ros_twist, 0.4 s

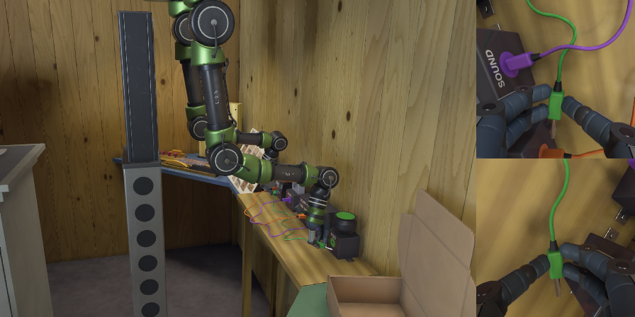R 451 -237 875, 24 17 -96, 78 55 29, 9, tips 0 -13 144, 12 13 146, -12 13 147. L 454 219 889, 26 -11 -96, -89 36 -28, 9, tips 0 13 145, 12 -13 147, -12 -13 146. Base. Camera -124 -1314 1516, 25 93 -28, 97 -25 1

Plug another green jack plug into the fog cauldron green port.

right_twist: {linear: {x: -0.008, y: 0.003, z: 0.000}, angular: {x: -0.02, y: 0.02, z: 0.72}}
right_gripper: {position: 0.000}
right_thumb: {thumb_x: 0.000, thumb_y: 0.000, thumb_z: 0.000}
right_index: {index_x: 0.000, index_y: 0.000, index_z: 0.000}
right_middle: {middle_x: 0.000, middle_y: 0.000, middle_z: 0.000}
left_twist: {linear: {x: -0.005, y: -0.115, z: 0.004}, angular: {x: 0.01, y: -0.01, z: -0.68}}
left_gripper: {position: 0.000}
left_thumb: {thumb_x: 0.000, thumb_y: 0.000, thumb_z: 0.000}
left_index: {index_x: 0.000, index_y: 0.000, index_z: 0.000}
left_middle: {middle_x: 0.000, middle_y: 0.000, middle_z: 0.000}
cmd_vel: {linear: {x: 0.000, y: 0.000}, angular: {z: 0.000}}
